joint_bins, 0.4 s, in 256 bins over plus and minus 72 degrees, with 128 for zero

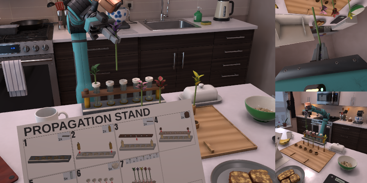R joints -6 -29 107 39 49 -43, 496 150 333, 72 55 -43, -61 79 0, 5. Camera 1488 79 582, -90 14 -42, 15 99 -1

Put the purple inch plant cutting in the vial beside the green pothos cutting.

106 122 129 63 123 198 13
